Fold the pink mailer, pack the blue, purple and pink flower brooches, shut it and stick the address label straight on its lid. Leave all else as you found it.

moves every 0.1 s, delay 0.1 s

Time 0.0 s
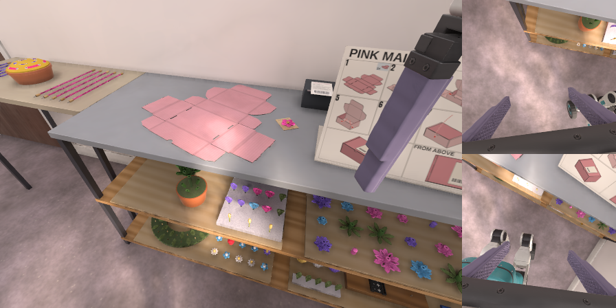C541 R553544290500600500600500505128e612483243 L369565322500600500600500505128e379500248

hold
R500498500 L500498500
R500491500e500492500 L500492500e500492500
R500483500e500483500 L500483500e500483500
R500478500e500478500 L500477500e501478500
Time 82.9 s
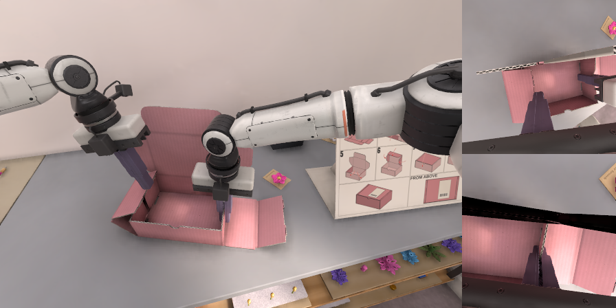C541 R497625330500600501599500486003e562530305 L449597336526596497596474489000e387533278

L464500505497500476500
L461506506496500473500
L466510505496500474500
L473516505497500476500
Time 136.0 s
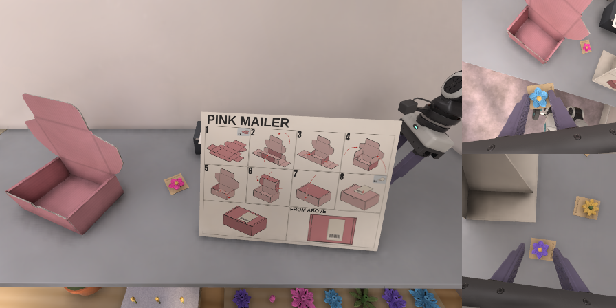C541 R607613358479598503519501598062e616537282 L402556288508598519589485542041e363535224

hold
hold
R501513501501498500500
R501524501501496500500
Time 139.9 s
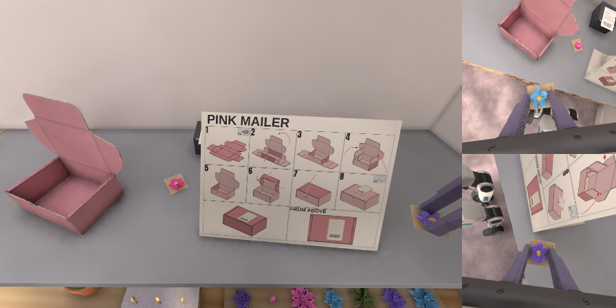C541 R597593308482598510540498591041e639539234 L410558282511596527589478541041e363538218

hold
R499500500499499501500
hold
hold
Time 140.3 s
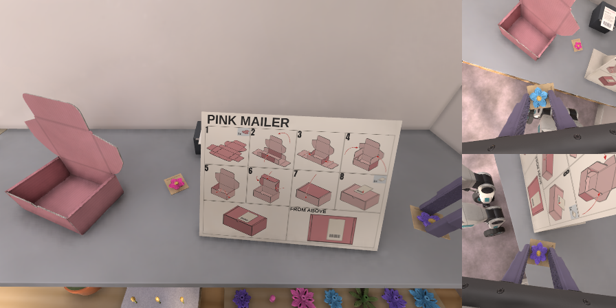C541 R596593308481598508540500592041e639539235 L409558282511596526589478541041e363538218

Re500500501 Le500497496
hold
hold
Le500497495
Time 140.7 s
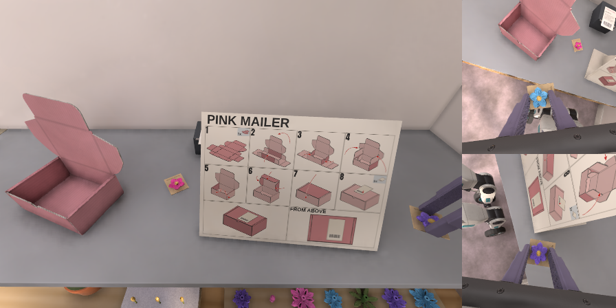C541 R596593308481598508540500592041e639539235 L409558282511596526589478541041e363538217

hold
Le502496495
hold
Re500501500 Le501495494
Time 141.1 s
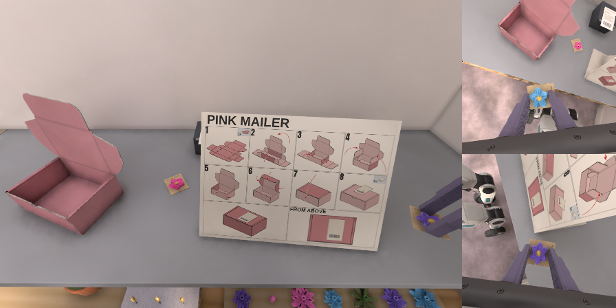C541 R596594308481598508540500592041e639539234 L409558282511596526589478541041e363536215

hold
Le501493492
Le502489489
Le503487489
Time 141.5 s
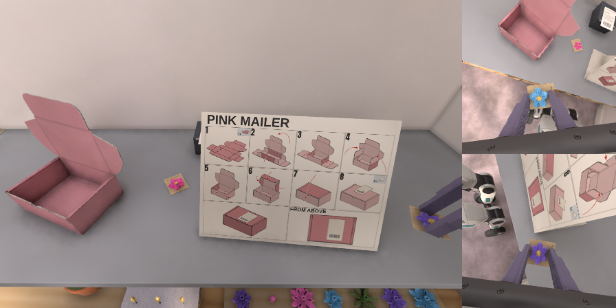C541 R596593308481598508540500592041e639539234 L409558282511596526589478541041e364532212

Le504485487
Le505482483
L500500500501500500500e508478480
Le511473478
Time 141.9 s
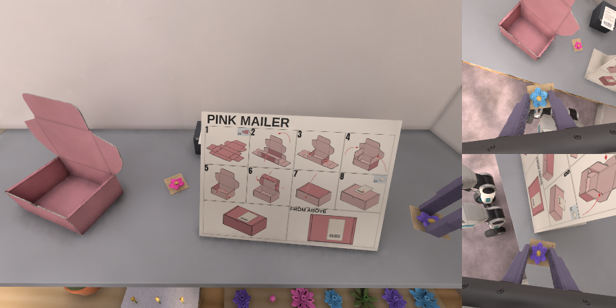C541 R596593308481598508540500592041e639540235 L409558282511596527589478541041e366524205

Le514470479
Le511478486
hold
hold
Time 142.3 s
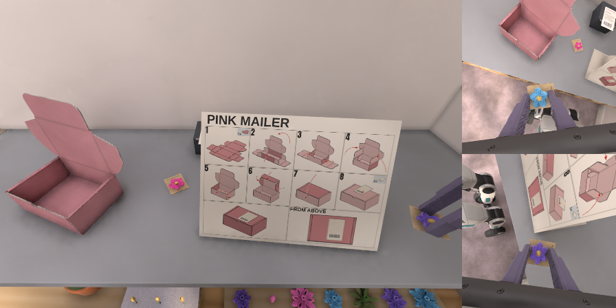C541 R596593308481598508540500592041e638539235 L409558282511596527589479541041e370516199

hold
B500500498
B500500492
B500500486
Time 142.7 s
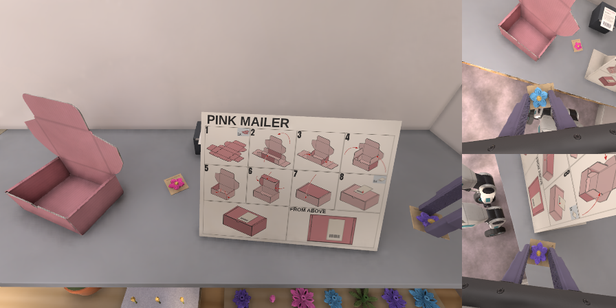C541 R596593308481598508540500592041e639540234 L409558282511596527589478541041e370516200

B500500480
R501500500500501500500 B500500474
B500500467
R500500499 L501499501 B500500462
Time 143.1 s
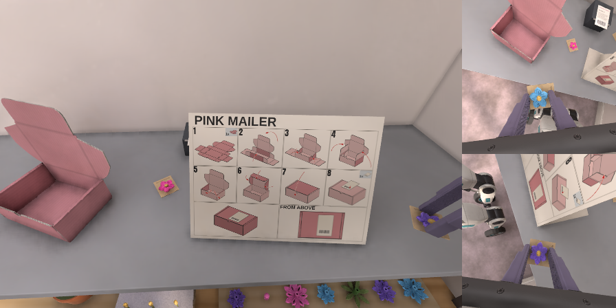C541 R597593308481598508540500591041e639540232 L409558282511596527589478541041e370516201

R500500499 B500500457
B500500451
B500500446
B500500442
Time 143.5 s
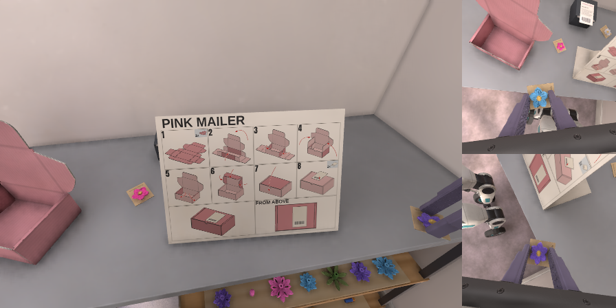C541 R597593308481598508540500591041e639540231 L410558282511596527589478541041e370516203

B500500437
B500500433
B500500430
R501500499 B500500427
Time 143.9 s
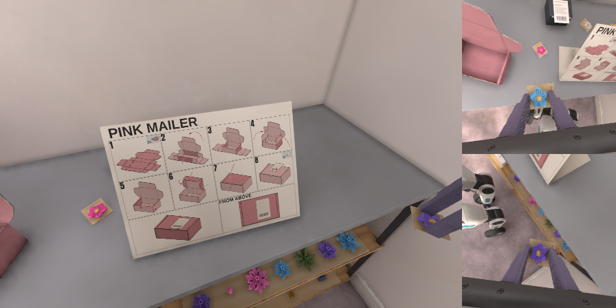C541 R597593308481598508540500591041e639540230 L410558282511596527589478541041e370516203

B500500424
B500500421
B500500419
B500500418
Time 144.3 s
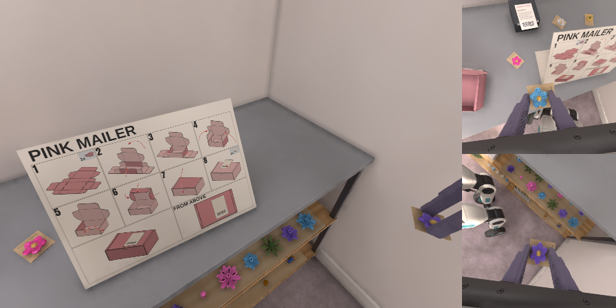C541 R597593308481598508540500591041e639540229 L410558282511596527589478541041e370516204

B500500417
L501500501 B500500417
B500500417
L500500500 B500500417
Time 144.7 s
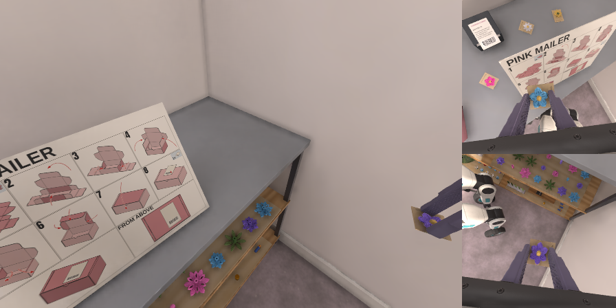C541 R597593308481598509540500591041e639540229 L410558282511596527589478541041e370516204

B500500417
B500500419
B500500421
B500500424
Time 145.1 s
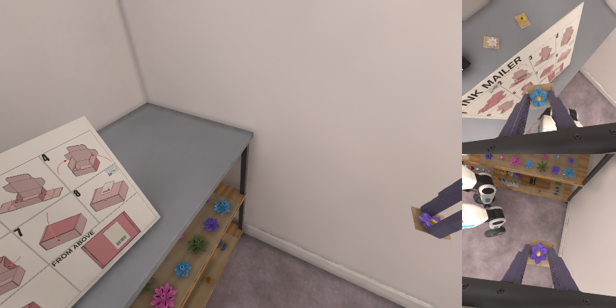C541 R597593308481598509540500591041e639540230 L410558282511596527589478541041e370516204

B500500427
B500500430
B500500433
B500500437
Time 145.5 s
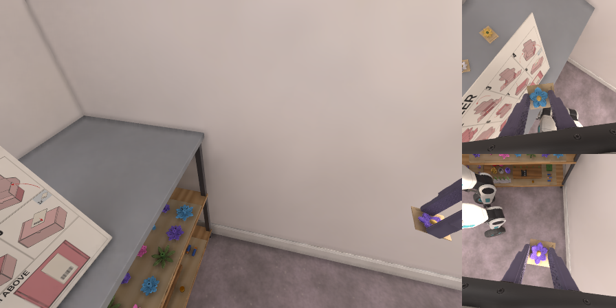C541 R597593308481598509540500591041e639540230 L410558282511596527589478541041e370516203

B500500441
R499500501 B500500446
B500500451
B500500456
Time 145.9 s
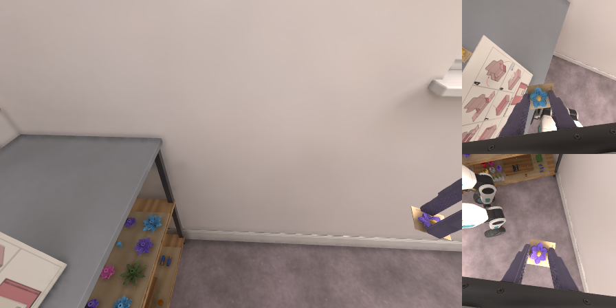C541 R597593308481598509540500591041e639540232 L410558282511596527589478541041e370516202

L499500499 B500500462
B500500468
B500500474
B500500479
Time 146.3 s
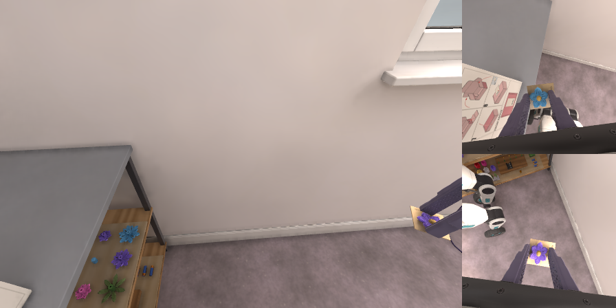C541 R597593308481598508540500591041e639540234 L409558282511596527589478541041e370516199

B500500485
R499500501 B500500492
hold
hold
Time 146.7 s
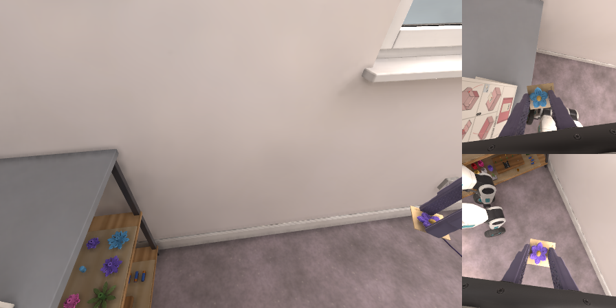C541 R596593308481598508540500591041e638540235 L409558282511596527589478541041e370516199

hold
hold
B499500500
B493500501
B483500503
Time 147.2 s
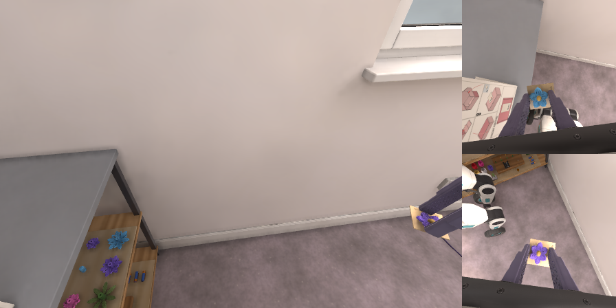C541 R596594308481598508540500591041e639539234 L409558282511596527589478541041e370516199

B472500505
B463500506
B455500507
B448499508
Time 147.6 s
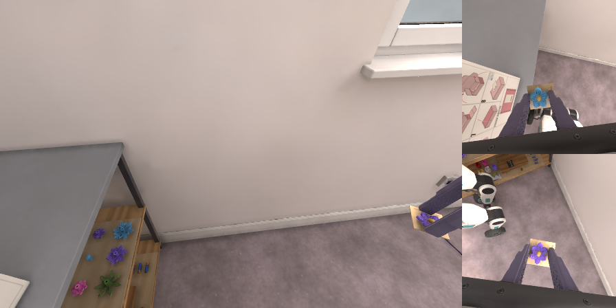C541 R596594308481598508540500591041e639539234 L409558282511596527589478541041e370516199

B442499510
B437499511
B434500511
B433500511
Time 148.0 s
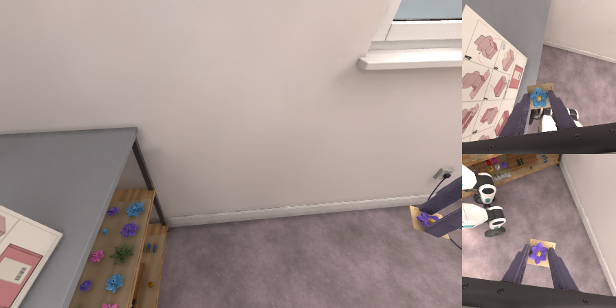C541 R596594308481598508540500591041e639539231 L409558282511596527589478541041e370516195

B434499511
B436499511
B438499510
B443500509
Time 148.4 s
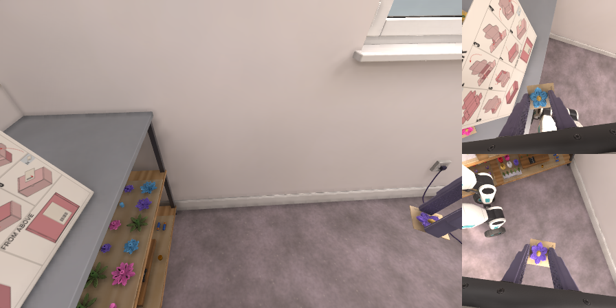C541 R596594308481598508540500591041e639540232 L409558282511596527589478541041e370516196

B449500509
B456500508
B464499506
B474500504
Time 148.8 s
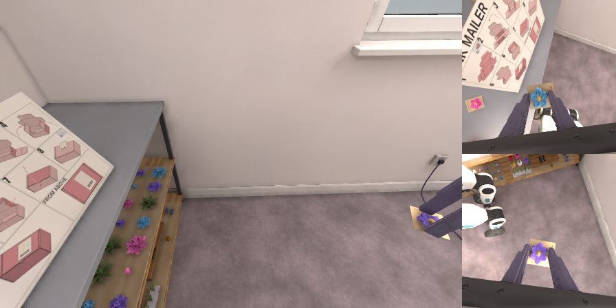C541 R596593308481598509540500591041e639540233 L410558282511596527589478541041e371516198

B484500503
B493500502
B499500504
B501500510
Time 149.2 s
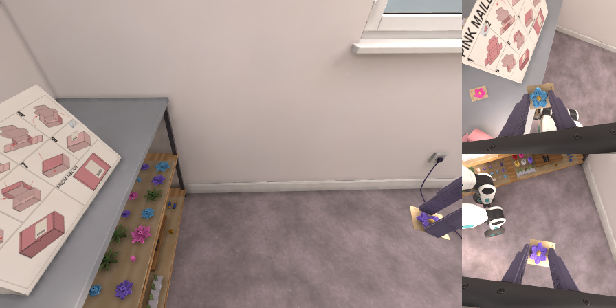C541 R596593308481598509540500591041e638540235 L409558282511596527589478541041e370516199

B500500518
B499500527
R499500500 B499500535
R499500501 L499500499 B500500542
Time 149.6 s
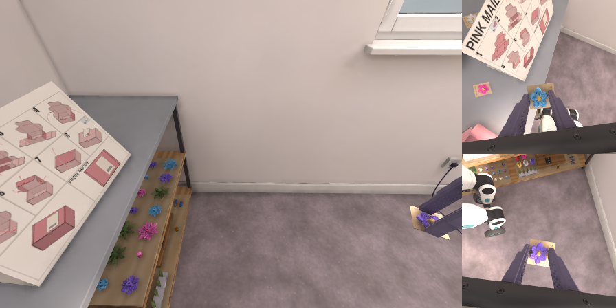C541 R596593308481598508540500591041e638539237 L409558282511596527589478541041e370516197

B500500548
B500500555
B500500561
B500500566
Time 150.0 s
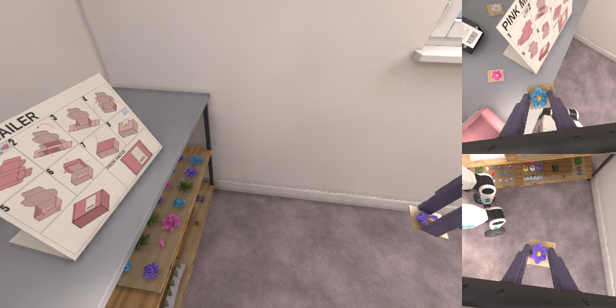C541 R596593309481598508540500591041e638539235 L409558282511596527589478541041e370516199

B500500570
B500500574
R499500500 B500500577
B500500579
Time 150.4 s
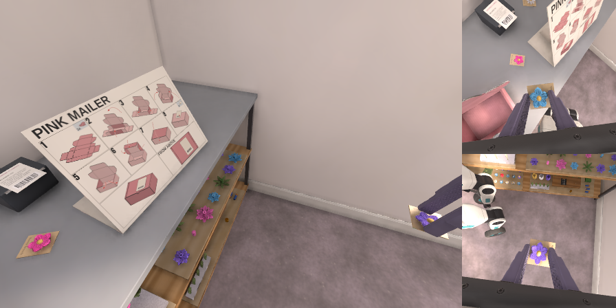C541 R596594309481598508540500591041e638539239 L409558282511596527589478541041e371516195

B500500581
B500500582
B500500581
B500500580
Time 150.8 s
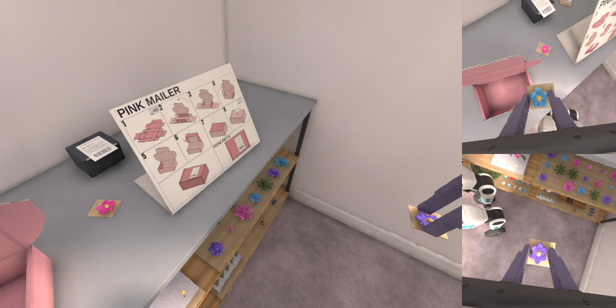C541 R596594309481598508540500591041e638539239 L409558282511596527589478541041e371516195

L500500499 B500500578
B500500576
B500500572
B500500568
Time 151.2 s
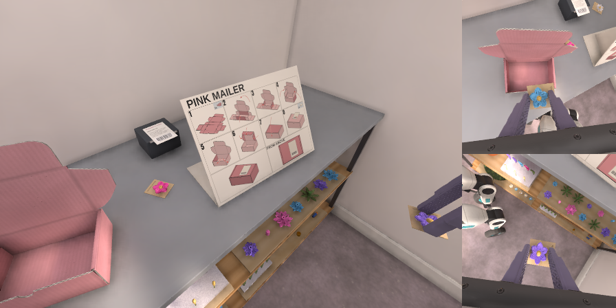C541 R596594309481598508540500591041e638539235 L409558281511596527589478541041e371516199

B500500563
B500500558
R501500500 L500500501 B500500551
B500500545
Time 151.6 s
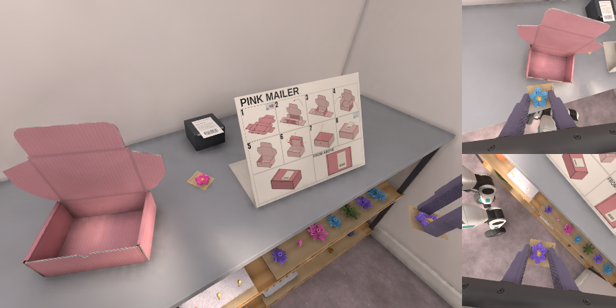C541 R596594309481598508540500591041e638539238 L409558282511596527589478541041e371516196

B500500538
B500500530
B500500522
R501500499 L501500500 B500500514
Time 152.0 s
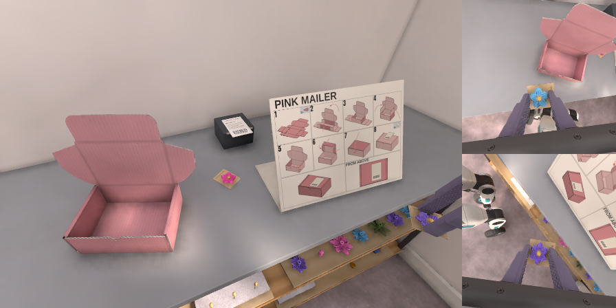C541 R596594309481598508540500591041e639539235 L409558282511596527589478541041e370516199

L501500501 B500500507
hold
hold
hold
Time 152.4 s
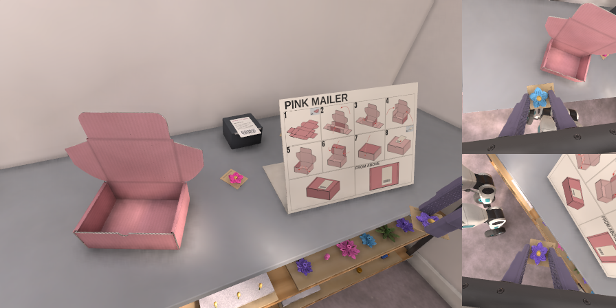C541 R596594308481598508540500591041e639539234 L409558282511596527589478541041e370516199

R490500500500501500500 L504507507499503501500
R480500501500503500500 L508515513497505502500e489509530
R475500502500503500500 L509518517497506502500e489512538
R475500502500503500500 L509516517497506502500e492508533
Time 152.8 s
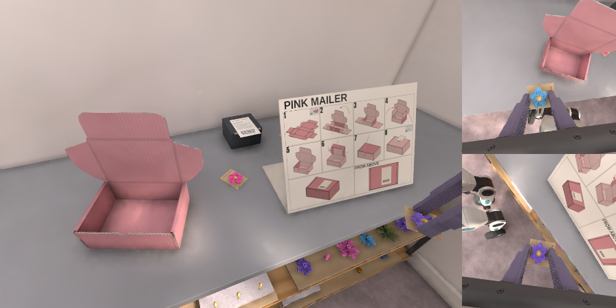C541 R591594309481598509543500590041e638538238 L412562286510597524591481537041e367519210

R476501501500503500500 L509516516497506502500e500491525
R472501502500503501500 L511519518497507503500e507472521
R468500502500504501500 L513522521496507503500
R467500502500504500500 L513524523496508503500
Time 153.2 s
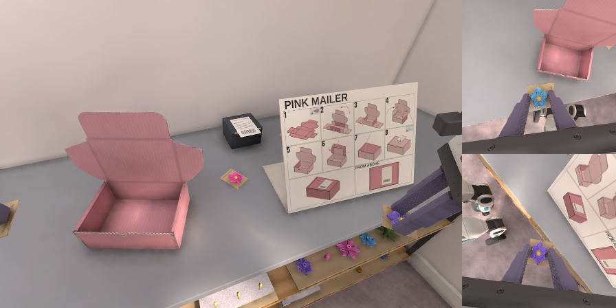C541 R579594310482598510547500588041e637534245 L416570294508598518595487528041e370508222

R462500503500504500500 L515527526496509503500
R454500503500505501500 L518530530495511503500
R449501504500506501500 L520534535494512504500
R445500504500507501500e475479544 L522536539494513504500
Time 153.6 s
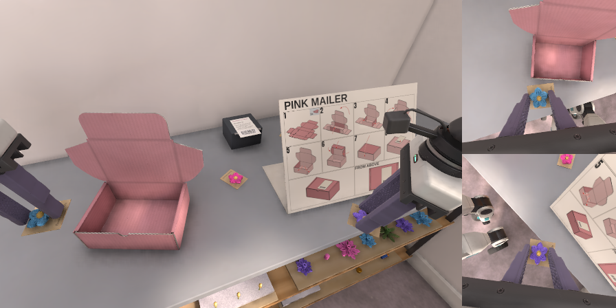C541 R560594311483598511554500584041e631528260 L423583306505600508599494515041e381495245

R442500504500508501500e468477546 L521538537495512503500e527509562
R442500504500508501500e461479546 L516540528497509502500e513526549
R441500503500507501500 L509534517499505502500e506525532
R441499503501507501500 L503518508500502501500
